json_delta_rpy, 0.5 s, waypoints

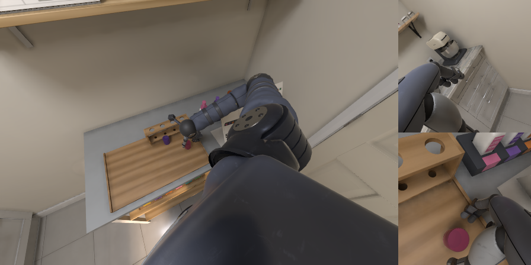R 370 -337 60, 16 30 -94, 4 -96 -29, 68, tips 15 6 124, 24 88 126, 6 88 126, -10 40 66, -21 39 59. L 429 419 391, 32 11 -94, -88 -32 -34, 96, tips 15 12 123, 21 -106 124, 4 -106 125, -13 -107 122, -28 -104 102. Base. Head -54 55. Camera 93 -58 706, 34 -46 -82, -81 -59 0

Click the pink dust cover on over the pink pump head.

{"right": {"position": {"x": 0.2, "y": 0.1, "z": 16.6}, "rotation": {"roll": -8.2, "pitch": 4.6, "yaw": 32.4}, "thumb": {"thumb_x": 0.3, "thumb_y": 0.6, "thumb_z": -0.1}, "index": {"index_x": 0.1, "index_y": 0.2, "index_z": 0.0}, "middle": {"middle_x": 0.0, "middle_y": 0.2, "middle_z": 0.0}, "ring": {"ring_x": 0.0, "ring_y": 0.1, "ring_z": 0.1}, "little": {"little_x": 0.0, "little_y": -0.5, "little_z": 0.4}}, "left": {"position": {"x": -0.2, "y": 0.2, "z": 0.0}}, "base": {"forward": 0.0, "left": -0.1, "turn_left": 0.0}, "head": {"pan": 0.1, "tilt": 0.0}}
